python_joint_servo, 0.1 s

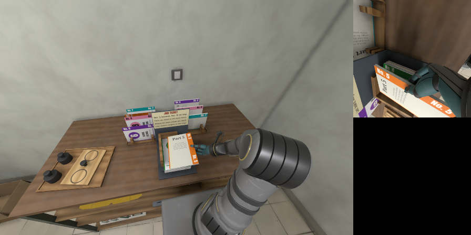R joints 56 8 21 141 63 54 38, 384 -7 127, 54 84 -7, -1 -8 -100, 0, tips 13 33 104, 17 46 104, 3 46 104. Torso joints 576. Base. Camera 22 144 695, 73 -13 -67, -17 -99 0
arm.servo_j([0.980, 0.136, 0.373, 2.460, 1.096, 0.940, 0.661])
arm.gripper.move(0.000)
arm.move_thumb(0.013, 0.033, 0.104)
arm.move_index(0.017, 0.046, 0.104)
arm.move_middle(0.003, 0.046, 0.104)
torso.move(0.576)
base.move(0.000, 0.000, 0.000)

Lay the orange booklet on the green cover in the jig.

arm.servo_j([0.961, 0.172, 0.396, 2.440, 1.113, 0.875, 0.652])
arm.move_thumb(0.019, 0.072, 0.079)
arm.move_index(0.016, 0.022, 0.091)
arm.move_middle(0.004, 0.031, 0.095)
